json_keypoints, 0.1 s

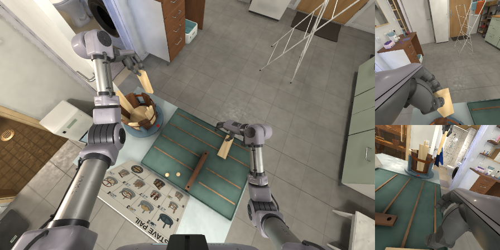R 446 -200 110, -14 25 -96, 74 67 6, 64, tips 15 7 125, 24 87 126, 5 86 126, -11 40 66, -27 38 59. L 692 230 344, -20 -37 -91, -96 26 10, 10, tips 15 -34 124, 21 -58 125, 5 -59 125, -12 -43 56, -28 -40 50. Base. Head 0 69. Camera 216 0 856, 36 0 -93, 0 -100 0
{"right": {"points": [462.7, -229.8, 224.7, 414.4, -227.7, 107.1, 476.8, -171.7, 112.5], "thumb": [14.8, 7.4, 124.6], "index": [24.1, 86.5, 125.6], "middle": [5.0, 86.3, 125.6], "ring": [-11.3, 39.9, 66.0], "little": [-27.1, 37.7, 59.2]}, "left": {"points": [715.7, 273.6, 453.2, 677.6, 233.7, 345.6, 705.9, 225.8, 342.5], "thumb": [14.6, -34.0, 123.9], "index": [21.5, -58.5, 125.2], "middle": [5.0, -58.7, 124.6], "ring": [-11.8, -42.8, 55.5], "little": [-27.7, -40.1, 50.5]}, "base": [0.0, 0.0, 0.000], "head": [0.002, 1.200]}

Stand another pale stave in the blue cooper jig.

{"right": {"points": [424.5, -237.8, 203.4, 391.6, -259.9, 82.6, 442.3, -192.7, 85.8], "thumb": [14.8, 7.7, 124.6], "index": [24.4, 86.9, 125.6], "middle": [5.0, 86.5, 125.6], "ring": [-11.4, 39.9, 66.1], "little": [-27.4, 38.0, 59.5]}, "left": {"points": [721.7, 327.9, 463.4, 698.1, 289.8, 351.7, 718.0, 289.2, 349.5], "thumb": [15.7, -48.2, 118.9], "index": [20.5, -50.1, 122.2], "middle": [5.0, -51.5, 121.7], "ring": [-11.5, -42.0, 56.1], "little": [-27.3, -39.4, 51.2]}}
